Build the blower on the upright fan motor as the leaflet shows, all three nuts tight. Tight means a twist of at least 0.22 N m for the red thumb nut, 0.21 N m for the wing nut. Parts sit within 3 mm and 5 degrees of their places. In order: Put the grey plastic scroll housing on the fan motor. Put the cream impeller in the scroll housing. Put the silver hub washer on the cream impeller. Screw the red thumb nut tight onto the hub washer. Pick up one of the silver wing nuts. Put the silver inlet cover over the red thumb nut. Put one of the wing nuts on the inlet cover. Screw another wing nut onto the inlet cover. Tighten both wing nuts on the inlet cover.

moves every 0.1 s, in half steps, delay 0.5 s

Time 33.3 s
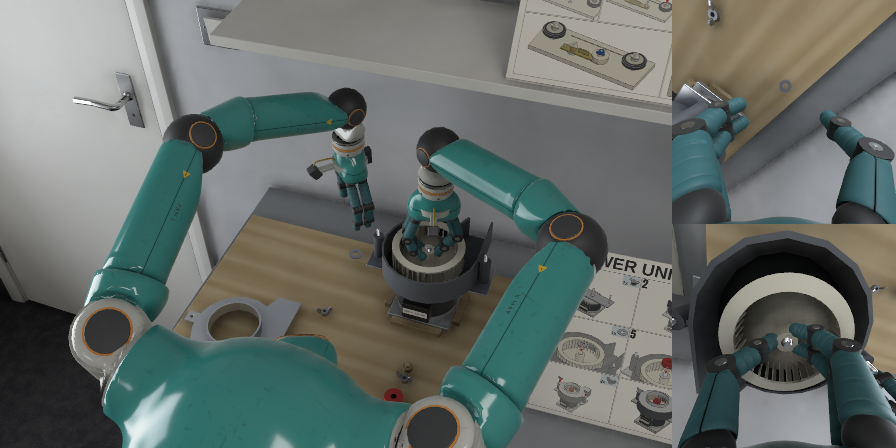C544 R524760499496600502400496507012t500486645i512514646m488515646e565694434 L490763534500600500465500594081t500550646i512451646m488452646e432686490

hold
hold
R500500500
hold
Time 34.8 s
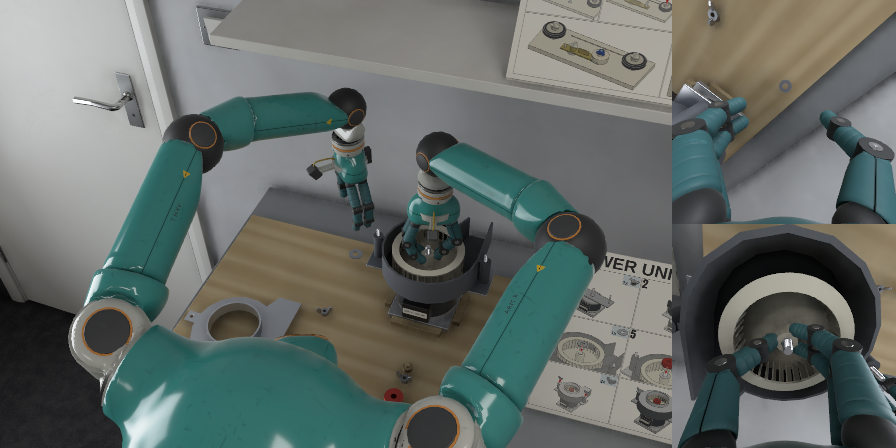C544 R524761499496600502400496506011t500486645i512514646m488515646e565694434 L490763534500600500465500594081t500550646i512451646m488452646e432686490

R499498498t500502499i500498499m500497499 L500558500500498500500t500492493i500503495m500503495
R495482489t500509497i500493498m500492498 L504558495i500503499m500502499
R492464475t500511496i500491497m500491497 L506554494502498499500t500497502i500502500m500502500
R483448452t500505498i500499499m500496498 L506546494502498499500t500499507i500508498m500508498
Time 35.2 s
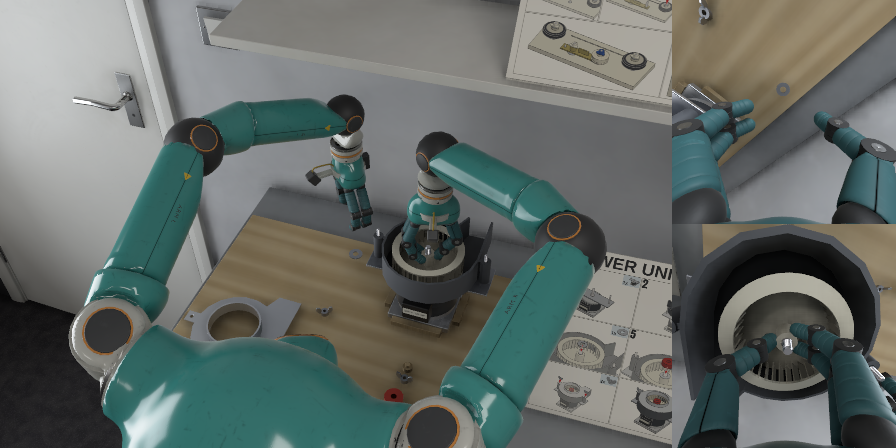C544 R524761499496600502400496506015t500484645i512515646m488517647e565694434 L488770535500600500464500593057t500539638i512464637m488464637e432691492

R475442431497500499500t500493500i500512501m500505499 L506536491500498500500t500505504i500501500m500501500
R473450416499500498500t500481502i500519502m500515501e521456461 L503520493t500500497
R469470411t500482502i500517502m500515501e521462461 Lt500499495
R469498411497500499500m500510501e520478467
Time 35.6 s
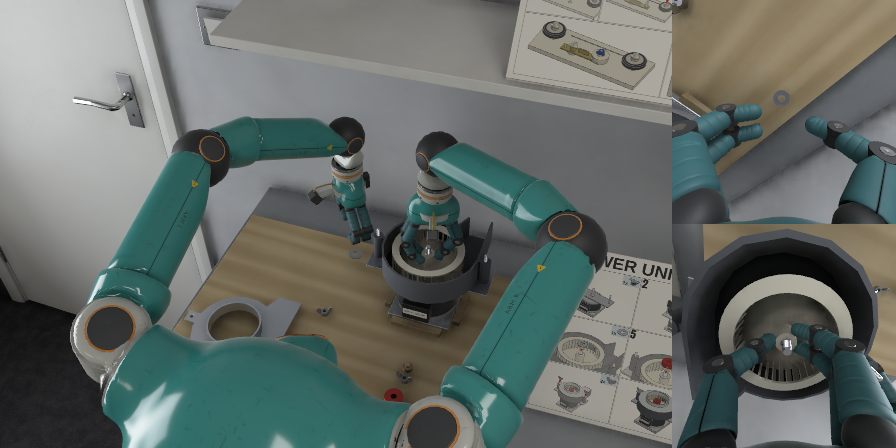C544 R524759498496600502400496507014t500484645i512513645m488518647e566692432 L489783535500600500463500593041t500529629i512471631m488471631e434697493

R470526415e517494478
R471552422497500499500
R475572428 L500502500
R477582432499500498500
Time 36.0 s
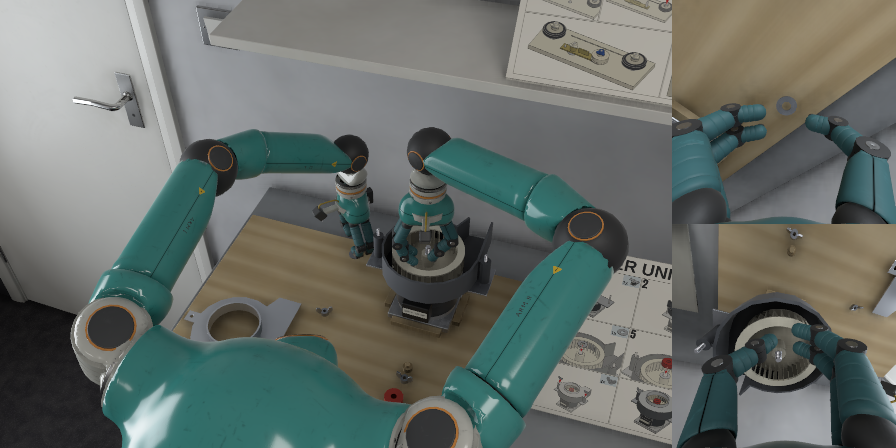C544 R519748483497600502400497507029t500477645i512523646m488523646e571683424 L490789534500600500462500592040t500530632i512473630m488473630e435700493

R477586435
R476584437e497532518 L500500500
R478580441e494532520
R483568449
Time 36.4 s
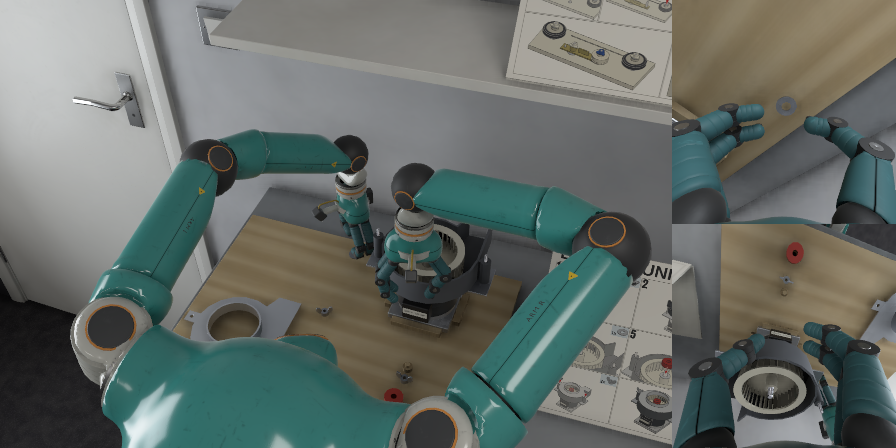C544 R513756465498600501400498507043t500469645i512530647m488530647e574684421 L490789533500600500462500592039t500529629i512473631m488472631e435701493

R488552461497498499500
R494528478
R496510493500500500500
hold
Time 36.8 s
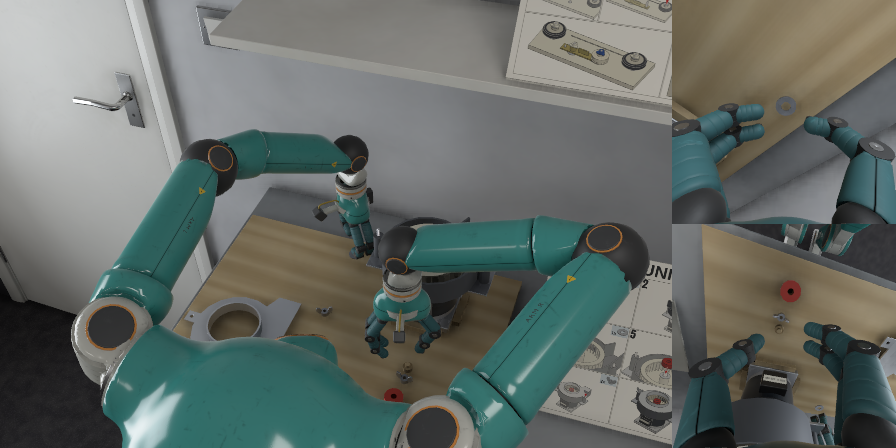C544 R508774451500600501400500507043t500469645i512530647m488530647e574691425 L490789534500600500462500592039t500529629i512473631m488472631e435701493

R500500500
L500502500
L499504503
L499508503
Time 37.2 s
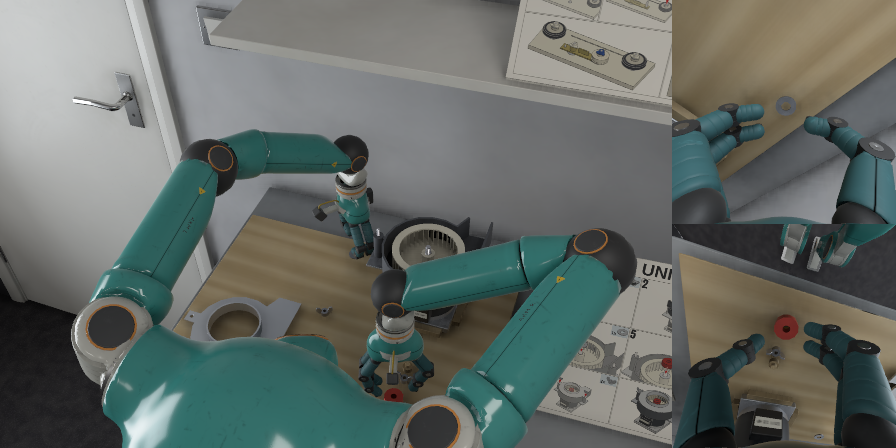C544 R506784444500600500400500506043t500469645i512530647m488530647e573696427 L490789534500600500462500592039t500529629i512473631m488472631e435701493

L498510501
L498510501
L498510501
L501510502
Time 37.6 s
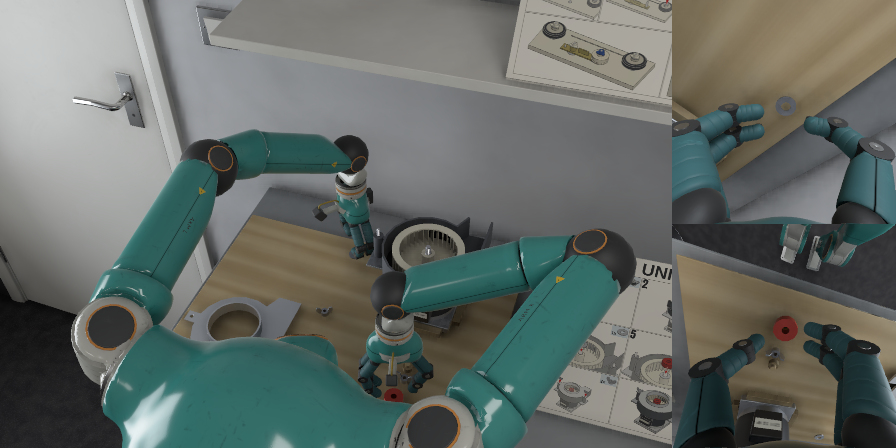C544 R506784444500600500400500506043t500469645i512530647m488530647e573696427 L490789534500600500462500592039t500529629i512473631m488472631e435701493

L501510502
L500510500
L500512500
L500512500
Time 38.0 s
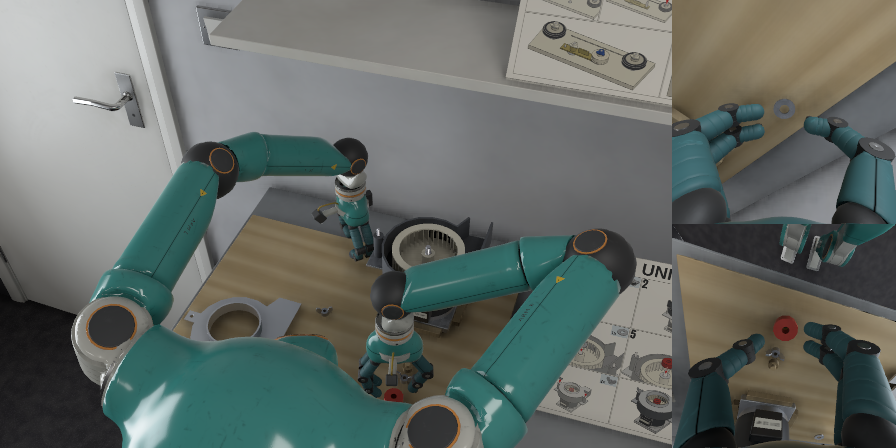C544 R506784444500600500400500506043t500469645i512530647m488530647e573696427 L489791534500600500462500592039t500529629i512473631m488472631e435702493

L500510500
L500510500
L500510500
L500510500
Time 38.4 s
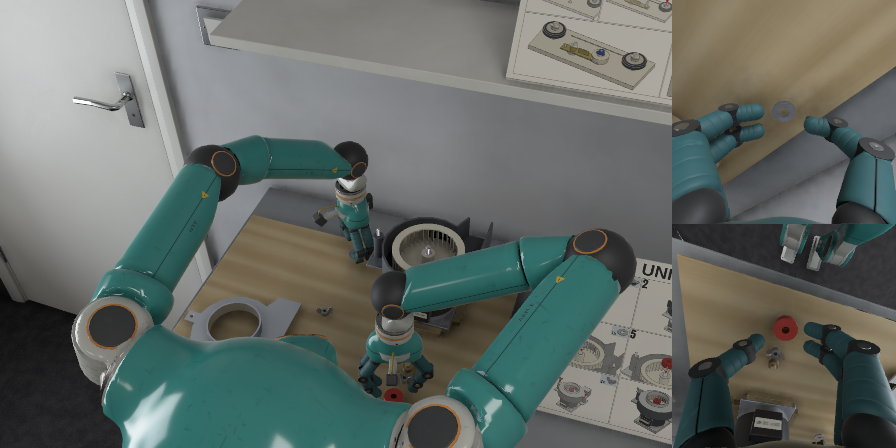C544 R506784444500600500400500506043t500469645i512530647m488530647e573696427 L489794534500600500462500592039t500529629i512473631m488472631e436704493

L500510500
L500510500
L500510500
L500512500
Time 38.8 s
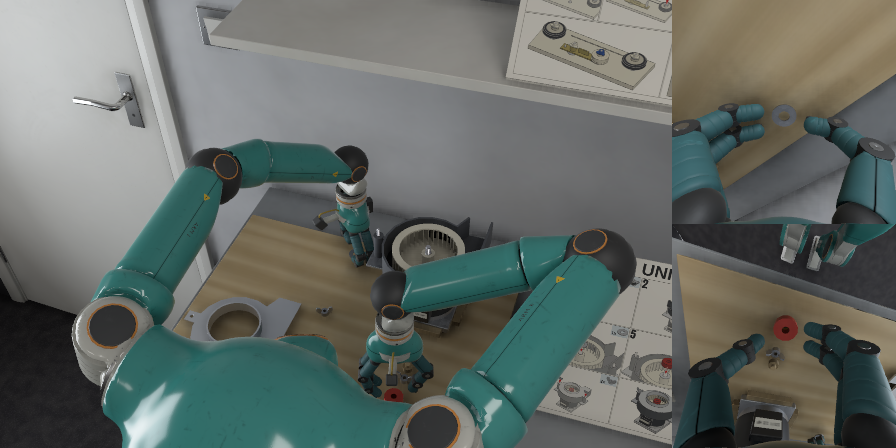C544 R506784444500600500400500506043t500469645i512530647m488530647e573696427 L489796534500600500462500592039t500529629i512473631m488472631e436706493

L500500500
hold
hold
hold
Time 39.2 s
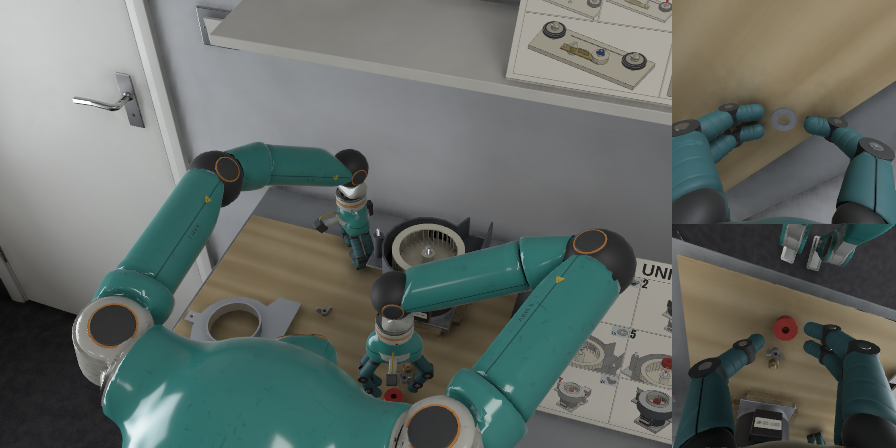C544 R506784444500600500400500506043t500469645i512530647m488530647e573696427 L489798534500600500462500592039t500529629i512473630m488473630e437707493

hold
hold
hold
hold
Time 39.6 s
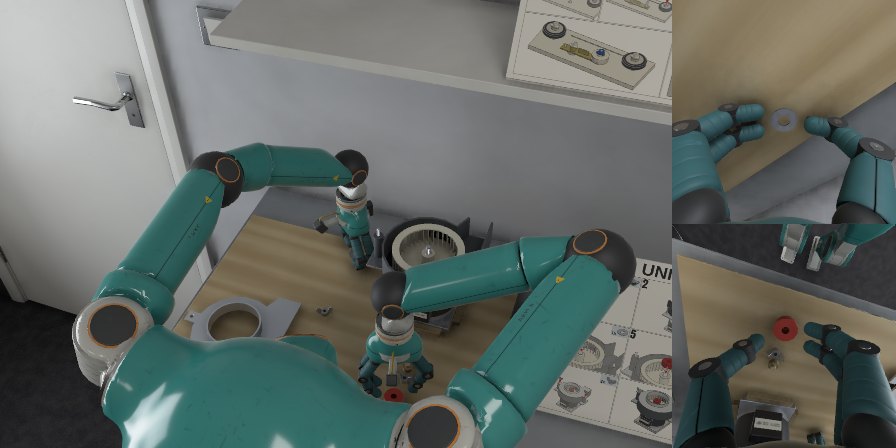C544 R506784444500600500400500506043t500469645i512530647m488530647e573696427 L489798534500600500462500593039t500529629i512473630m488472630e437707493

L500502500t500496500i500503500m500503500
Lt500494500i500505500m500505500
L500502500
Li500505500m500505500
Li500505500m500505500
Lt500499500i500505500m500505500
L500502500t500498500i500505500m500505500
Lt500497500i500505500m500505500
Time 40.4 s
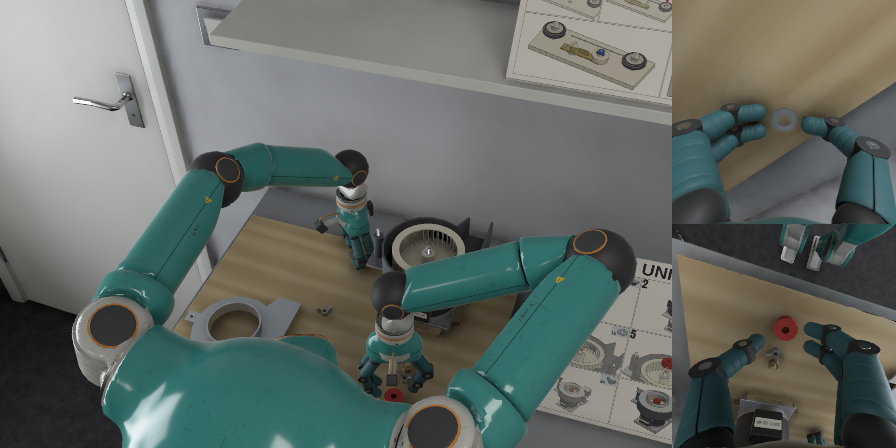C544 R506784444500600500400500506043t500469645i512530647m488530647e573696427 L489798534500600500462500592031t500524629i512476630m488476630e437707493

Lt500496500i500505500m500505500
Lt500496500i500505500m500505500
Lt500496500i500505500m500505500
L500504500t500499499i500501499m500501499
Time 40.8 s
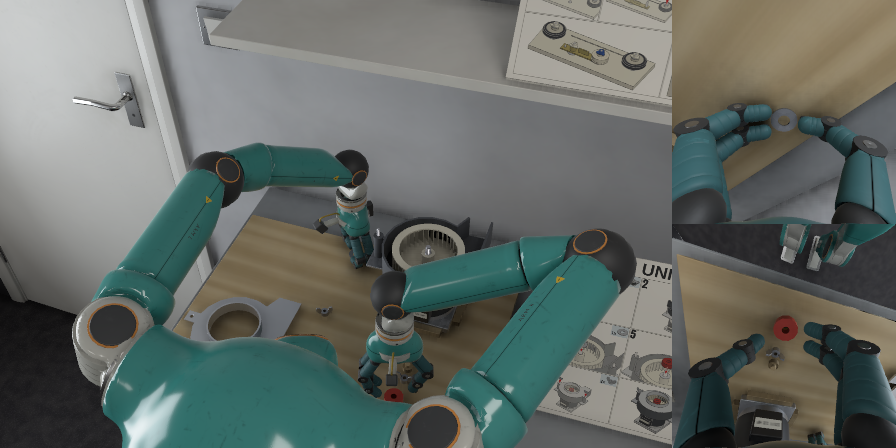C544 R506784444500600500400500506043t500469645i512530647m488530647e573696427 L489798534500600500462500592024t500522629i512481630m488481630e437707493

L500504500t500497498i500502498m500502498
hold
L500502500t500496498i500504499m500504499
hold
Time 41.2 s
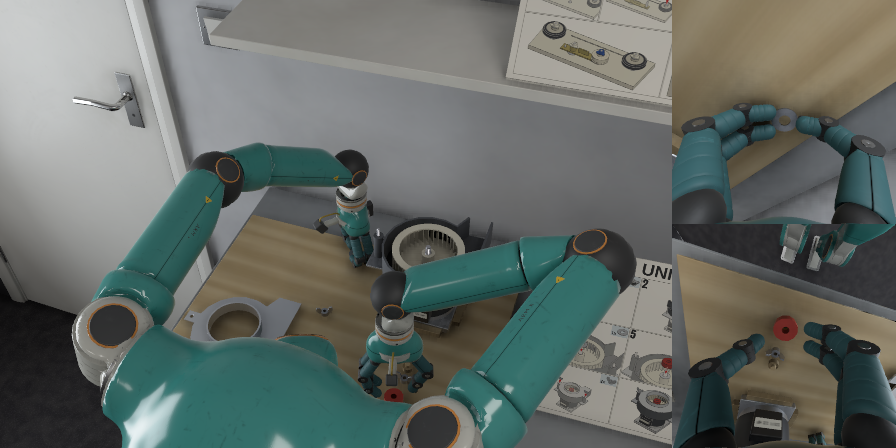C544 R506784444500600500400500506043t500469645i512530647m488530647e573696427 L489798534500600500462500592019t500521630i512485631m488485631e437707493

hold
L500498500
L500492500
L500486500
L500480500
L500476500
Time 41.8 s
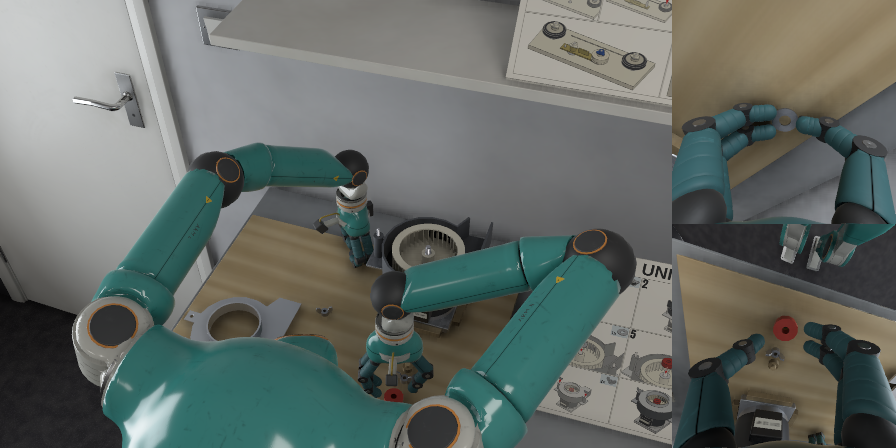C544 R506784444500600500400500506043t500469645i512530647m488530647e573696427 L489798534500600500462500592019t500521630i512485631m488485631e437707493

L500476500
L500486500
hold
hold
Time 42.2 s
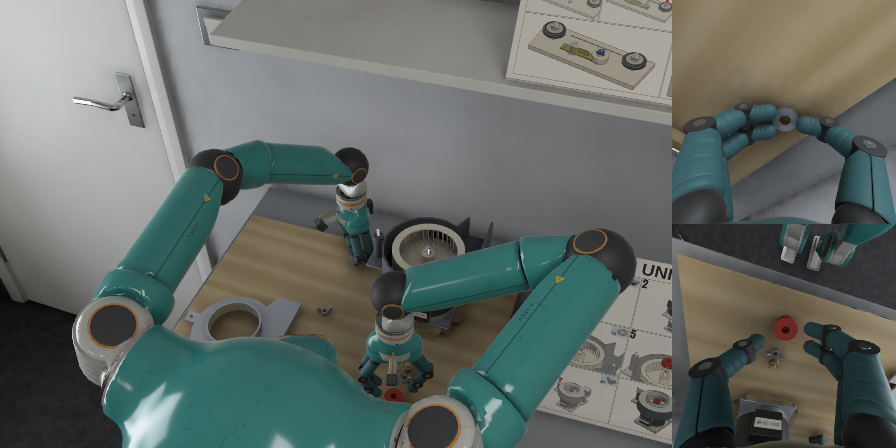C544 R506784444500600500400500506043t500469645i512530647m488530647e573696427 L489795534500600500462500593019t500521630i512485631m488485631e436705493

L503470498
L508438493
L510410489
L511396487
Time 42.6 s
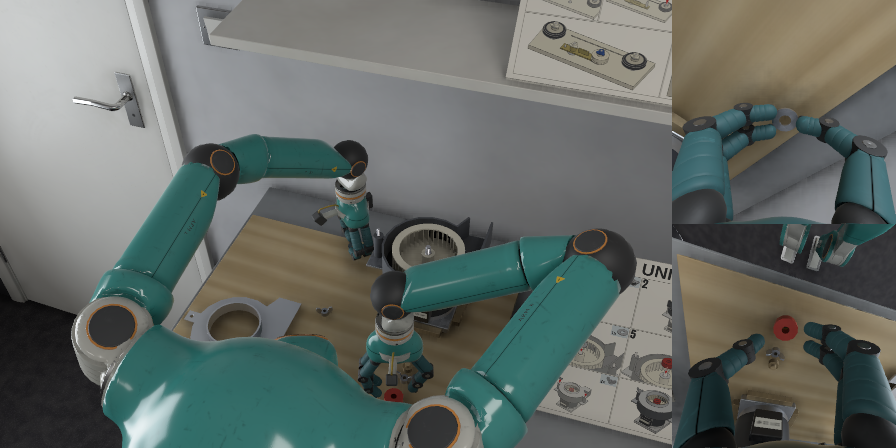C544 R506784444500600500400500506043t500469645i512530647m488530647e573696427 L489792534500600500462500592019t500521630i512485631m488485631e435703493

L513384487
L514384485
L522394478498502501500
L533412466
